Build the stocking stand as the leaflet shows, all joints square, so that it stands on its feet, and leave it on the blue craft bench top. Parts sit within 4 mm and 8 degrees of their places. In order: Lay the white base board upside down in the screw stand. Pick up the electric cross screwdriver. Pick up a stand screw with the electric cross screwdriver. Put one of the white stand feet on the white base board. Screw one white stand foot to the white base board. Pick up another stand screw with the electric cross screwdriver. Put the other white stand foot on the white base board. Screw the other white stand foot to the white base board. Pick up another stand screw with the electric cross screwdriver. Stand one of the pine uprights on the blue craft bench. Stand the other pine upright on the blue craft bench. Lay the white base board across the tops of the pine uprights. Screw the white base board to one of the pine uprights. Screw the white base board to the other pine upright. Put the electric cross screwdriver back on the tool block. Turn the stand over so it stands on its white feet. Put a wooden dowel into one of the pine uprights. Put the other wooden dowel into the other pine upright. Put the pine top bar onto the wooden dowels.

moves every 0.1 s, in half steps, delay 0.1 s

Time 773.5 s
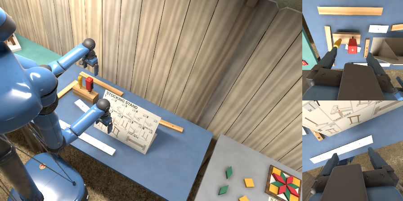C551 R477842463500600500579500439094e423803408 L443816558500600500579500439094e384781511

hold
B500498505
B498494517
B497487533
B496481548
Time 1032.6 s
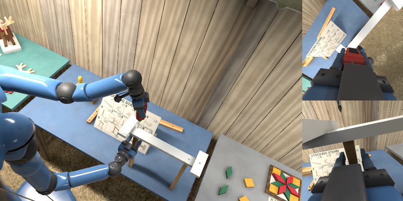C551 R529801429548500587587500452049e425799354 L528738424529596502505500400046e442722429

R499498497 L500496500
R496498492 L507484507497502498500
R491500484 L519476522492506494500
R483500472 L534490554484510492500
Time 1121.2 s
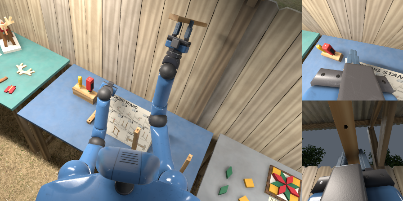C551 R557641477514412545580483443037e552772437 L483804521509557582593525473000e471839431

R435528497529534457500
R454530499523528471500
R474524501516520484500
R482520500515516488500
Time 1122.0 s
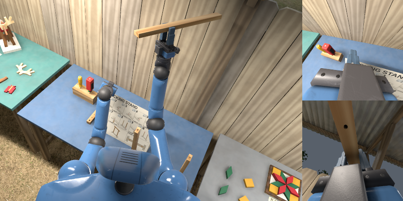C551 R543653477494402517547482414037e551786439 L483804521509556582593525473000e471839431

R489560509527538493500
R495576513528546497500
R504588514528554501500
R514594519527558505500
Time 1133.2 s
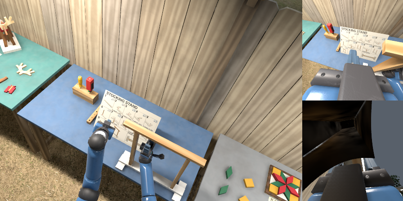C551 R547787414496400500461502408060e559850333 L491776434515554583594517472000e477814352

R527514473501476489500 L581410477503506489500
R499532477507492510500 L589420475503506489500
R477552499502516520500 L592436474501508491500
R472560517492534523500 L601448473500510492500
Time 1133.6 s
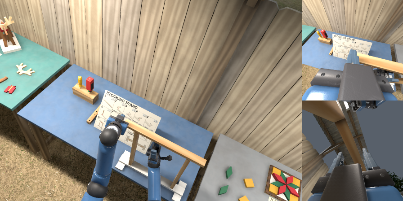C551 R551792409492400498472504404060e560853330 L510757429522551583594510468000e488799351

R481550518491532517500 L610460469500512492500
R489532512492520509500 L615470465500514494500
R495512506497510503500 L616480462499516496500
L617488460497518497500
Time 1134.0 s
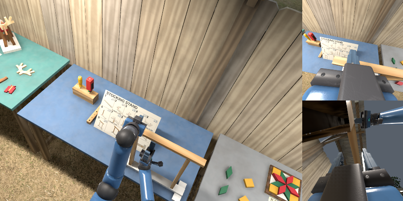C551 R547801413503400505453494412060e556852331 L534749422533550580591505459000e501791345

R499498498500500500500 L615500459495520497500
L614506457494520500500
L613514453493522504500
L610520450492526507500
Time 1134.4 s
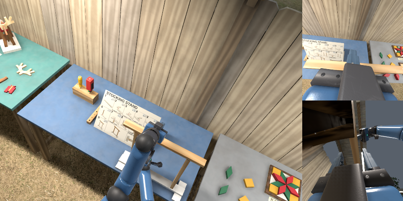C551 R547801413503400505453494412060e556852331 L560749413544554572584503446000e512787338

L607528446490530507500
L604534443488532508500
L595536440485534511500
L583538437485534513500
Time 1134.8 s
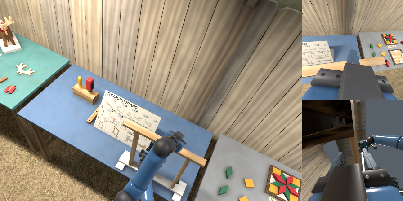C551 R547801413503400505453494412060e556852331 L584756401555563555569502428000e519782332

L560528448488528510500
L534520467490520507500
L512508484
R498500501 L501502496
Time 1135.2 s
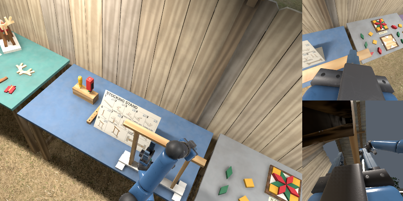C551 R547801413503400505453494412060e556852331 L595762391559571539555500416000e521777329

hold
hold
hold
hold
hold
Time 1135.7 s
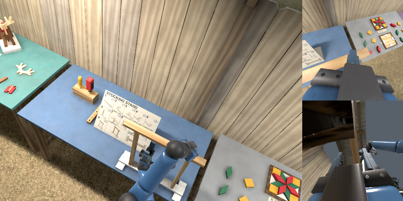C551 R547801413503400505453494412060e556852331 L595762391559571539555500416000e521778329

L498500501
hold
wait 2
L500502500500502500500
L499506498
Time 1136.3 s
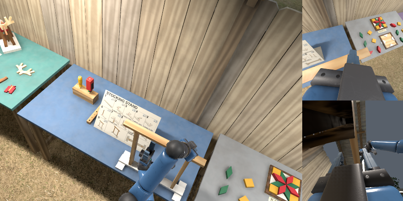C551 R547801413503400505453494412060e556852331 L595762391559571538554500416000e521778329

L499512498
L499518498
L499522498
L501522496
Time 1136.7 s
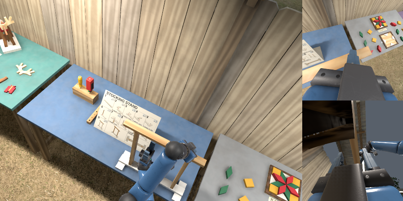C551 R547801413503400505453494412060e556852331 L595766391559571538554500416000e521783330

L501522498
L502522499
L501520502
L503524503500500500500
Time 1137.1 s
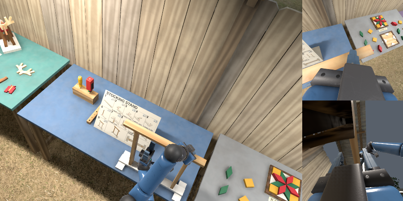C551 R547801413503400505453494412060e556852331 L595769390560570539554500416000e522787330

L504530507
L507538508
L507544510
L508550512
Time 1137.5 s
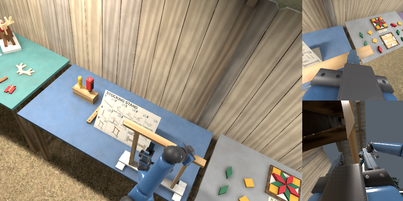C551 R546801412503400505453494412060e556852331 L595770390562568540554501416000e522790330

L508554512
L510556514
L510556514
hold
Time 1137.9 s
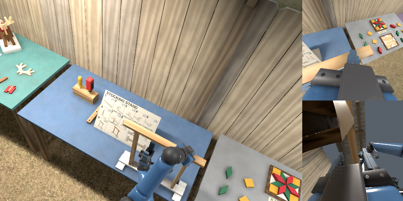C551 R546801412503400505453494412060e556852331 L595770390562567541554501416000e522791330

hold
L506528506
L501504502
L503492503
L501482502
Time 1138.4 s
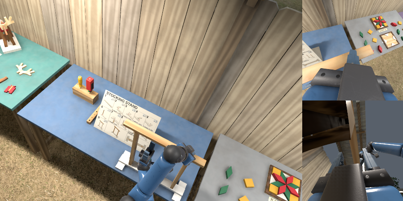C551 R547802413503400505453494412060e556853331 L595770391560570538554500416000e522787330

L496464499
L487456504500498500500
L466464525501492502500
L443482547499486502500
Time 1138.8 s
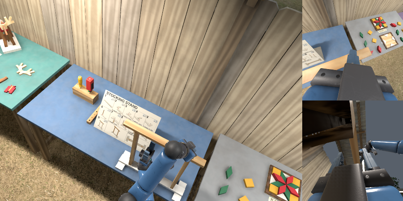C551 R547801412503400505453494412060e556852331 L592762393558571540556500417000e520779331

L422492559499482502500
L409498563499478502500
L404498561499478502500
L400498558501478502500
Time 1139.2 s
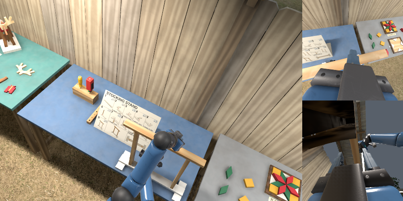C551 R547801413503400505453494412060e556852331 L573761407550572547568500427000e512779337

L399498552501476502500
L396498551499476502500
L395498547499478502500
L393500541499476502500
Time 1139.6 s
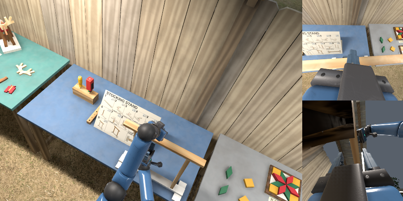C551 R547801413503400505453494412060e556852331 L550761418540573555580501440000e502781344

L398498535499476502500
L406498529499480502500
L431498519499486502500
L457498511498490501500
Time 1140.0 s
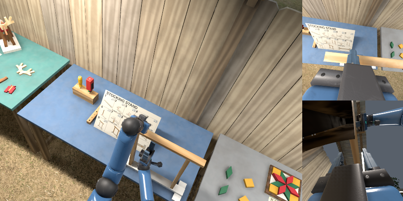C551 R547801413503400505453494412060e556852331 L530761425531574560588502453000e494783348

L480498504
hold
hold
hold
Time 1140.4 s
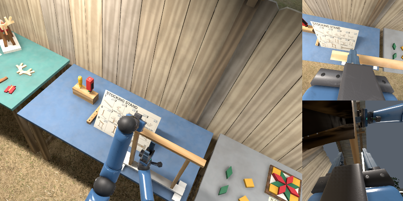C551 R547801413503400505453494412060e556852331 L527760425529575560589501455000e493783349

hold
hold
hold
L502500499
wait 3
L499502498502500499500
L499506498
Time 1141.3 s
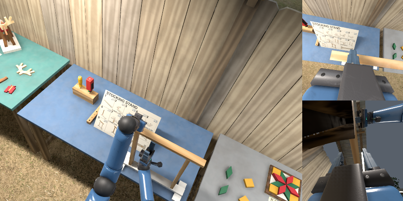C551 R547801413503400505453494412060e556852331 L528760425529574560589502454000e493783349

L499514498502500499500
L499520498503500497500
L499524498503500497500
L499524498503500497500
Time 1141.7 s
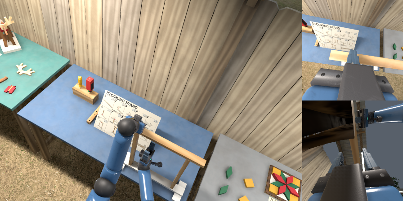C551 R547801413503400505453494412060e556852331 L528764425531573562589501454000e493790349

L499524496503500497500
L499524498
L501522502502500499500
L501520504
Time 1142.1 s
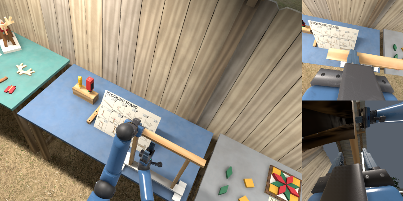C551 R547801413503400505453494412060e556852331 L527769425532571563589501454000e493797350

L502522506
L503532510
L502538514
L503544516
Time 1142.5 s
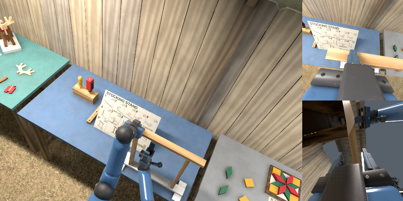C551 R547801412503400505453494412060e556852331 L528770425533568565589501454000e493799349

L503548516
L503552516
L503552518
hold
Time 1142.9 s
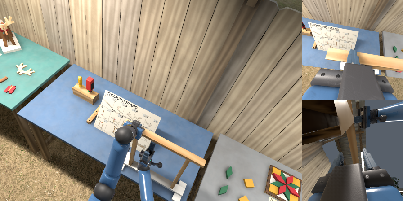C551 R547801411503400505453494412060e556852331 L528770425533567567589501454000e492800349

hold
hold
L502526508
R500504508498500501510 L500504500
R501502496500500500500 L501494502
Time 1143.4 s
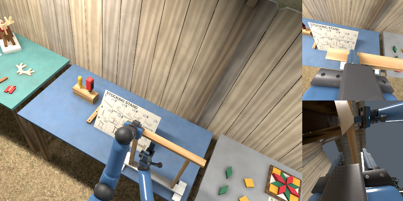C551 R547801412503400505453494412060e556853330 L528770424533569565589501454000e493798349

R501496475501500498500 L501484502
R500488446499500496500 L501468496
R501484422495498497500 L501454496500500500540
R500492410489492499500 L502440499500500500540
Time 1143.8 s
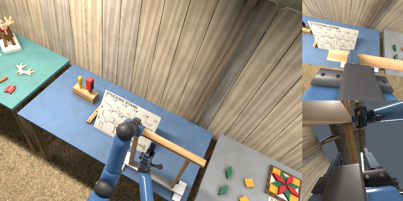C551 R547800405501400506453494412070e557864319 L528766425532571563589501454000e493791350

R498502404484488503500 L501430504500500500540
R490510399493494504500 L501432504500500500540
R481512395507504502500 L500444500502500499540
R481510416513508500500 L498466499502500499536
